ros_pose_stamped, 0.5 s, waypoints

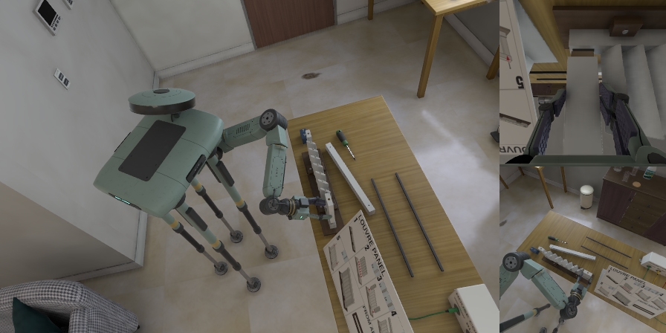R 139 -605 952, 48 -68 -55, 82 58 1, 56. Base. Camera -398 -902 2170, 41 46 -79, 46 -85 -26
pose: {position: {x: 0.1387, y: -0.6050, z: 0.9519}, orientation: {x: 0.406, y: 0.780, z: -0.217, w: 0.423}}
gripper: {position: 0.0559}
base: {forward: 0.0000, left: 0.0000, turn_left: 0.000}

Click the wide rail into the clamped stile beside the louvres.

pose: {position: {x: 0.1402, y: -0.6036, z: 0.9399}, orientation: {x: 0.407, y: 0.778, z: -0.216, w: 0.427}}
gripper: {position: 0.0468}
base: {forward: 0.0004, left: 0.0005, turn_left: 0.000}
